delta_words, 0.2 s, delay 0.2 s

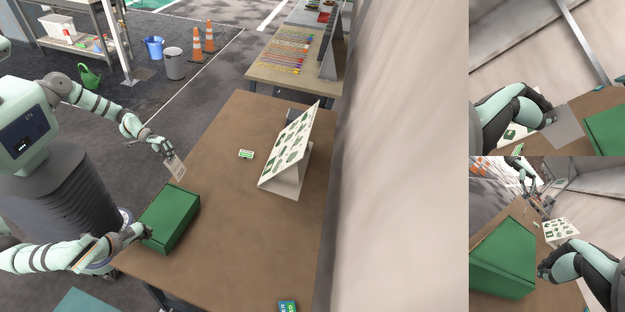R -259 749 351, 22 95 22, 67 -31 68, 0, tips 12 34 104, 18 42 105, 4 41 105. L -235 706 660, 51 72 -48, -79 61 9, 0, tips 13 -33 104, 18 -43 105, 4 -45 105. Base. Camera 1695, 3 72 69, 100 -4 0

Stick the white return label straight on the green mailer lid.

R right 0t500503499i499497499m500499500 L left 13 down 1 near 102 tipnear 2 cw 4 tipleft 1t500498500i500501500m500500499 B500500500
